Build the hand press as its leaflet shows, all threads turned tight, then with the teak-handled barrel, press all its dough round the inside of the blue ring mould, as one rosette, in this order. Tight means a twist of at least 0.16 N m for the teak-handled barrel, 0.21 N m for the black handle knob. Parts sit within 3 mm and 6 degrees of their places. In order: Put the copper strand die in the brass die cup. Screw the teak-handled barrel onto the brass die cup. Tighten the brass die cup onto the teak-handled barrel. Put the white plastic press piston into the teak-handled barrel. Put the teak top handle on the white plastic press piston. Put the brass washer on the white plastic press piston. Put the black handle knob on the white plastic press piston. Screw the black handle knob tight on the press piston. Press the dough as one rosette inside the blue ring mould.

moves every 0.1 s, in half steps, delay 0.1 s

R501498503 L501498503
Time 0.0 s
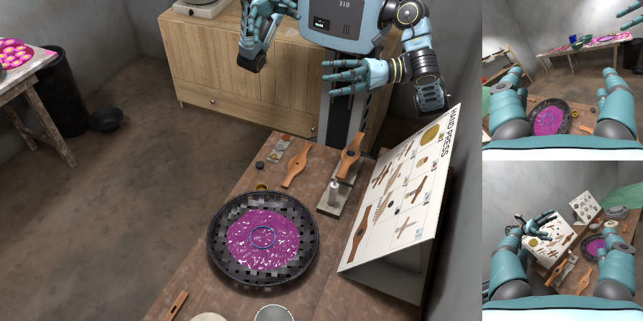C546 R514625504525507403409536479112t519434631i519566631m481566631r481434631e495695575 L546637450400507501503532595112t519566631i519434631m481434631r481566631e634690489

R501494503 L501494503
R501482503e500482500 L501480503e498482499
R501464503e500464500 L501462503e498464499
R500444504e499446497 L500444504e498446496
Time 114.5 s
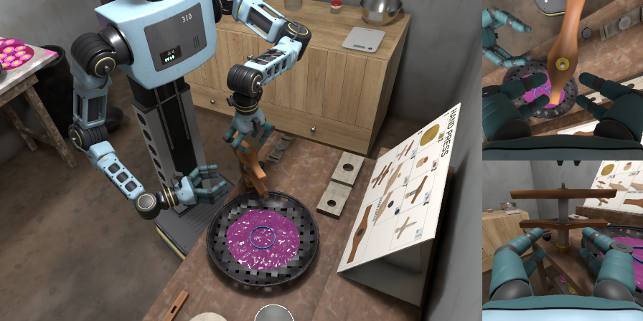C546 R467715438592500540540500408056t519464631i519536631m481536631r481464631e367688467 L493686444500600500582500557054t519536621i519466620m481466620r481534620e528644511

Lt500529510i500470511m500470511r500530511
Lt500518503i500480503m500480503r500520503
Lt500508500
hold
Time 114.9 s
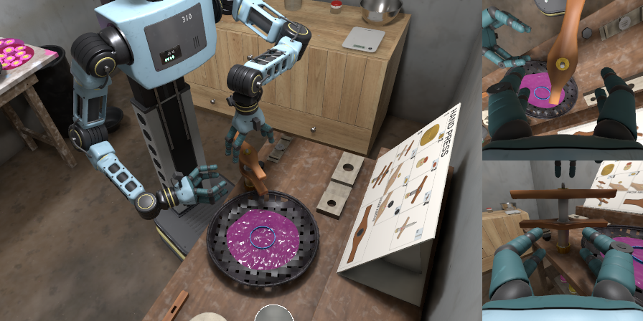C546 R467715438592500540540500408056t519464631i519536631m481536631r481464631e367688467 L493686444500600500582500557112t519565631i519435631m481435631r481565631e528644511

hold
L510496511503482507500t500488500i500513500m500513500r500487500
L521492520507462516500i500513500
L533490527511444523500t500489500i500512500m500512500r500488500e528494531
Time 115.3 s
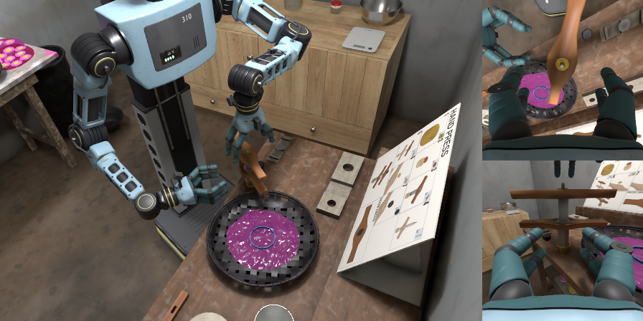C546 R467715437592500540540500408056t519464631i519536631m481536631r481464631e367688467 L494685445496600502577502563098t519557632i519443631m481443631r481557631e528645512

L540488531513432529500t500490500i500511500m500511500r500489500e533496541
L543488533513426532500t500489500i500512500m500512500r500488500e535502547
L542486535514424534500t500490500i500511500m500512500r500488500e532514555
L544486536514424534500t500490500i500511500m500511500r500489500
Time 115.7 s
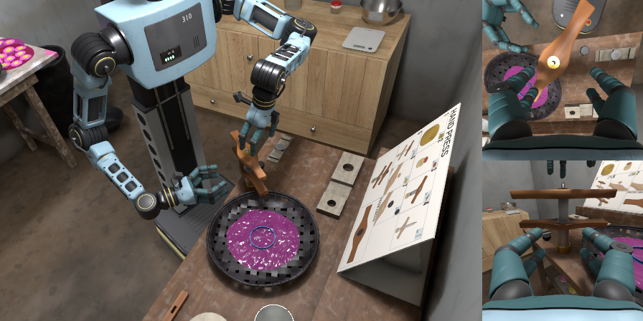C546 R467715438592500540540500408056t519464631i519536631m481536631r481464631e367688467 L500684449479598504547507588073t519544632i519456631m481455631r481544631e534645519

L543488538516422535500t500489500i500511500m500511500r500489500
L542490539514422534500t500489500i500511500m500512500r500489500
L539496540511422535500t500496499i500507499m500507499r500493499
L534508544504424535500t500482496i500528493m500528493r500472493
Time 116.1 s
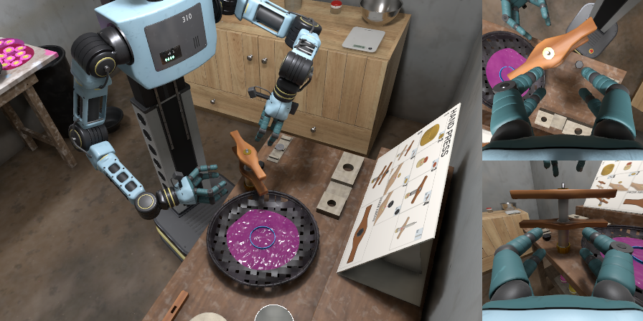C546 R467715438592500540540500408056t519464631i519536631m481536631r481464631e367688467 L506682455460592498505505600050t519533631i519467631m481468631r481533631e538649530

L527520547497424536500t500493498i500510498m500510498r500490498
L522534553489424533500t500478494i500530490m500530490r500471490
L515544556485422533500t500507502i500489503m500489503r500511503
L511550558481422531500
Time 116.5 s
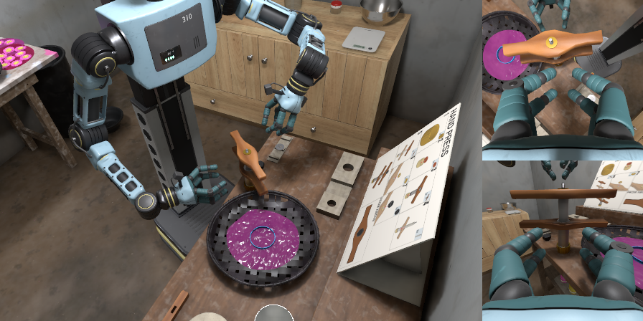C546 R467715438592500540540500408056t519464631i519536631m481536631r481464631e367688467 L510686462449582474462505592012t519517628i519489626m481489626r481511626e541656551

L508552559480422530500
L506554560478424529500
L505554557478424529500
L501556552479426527500r500502500
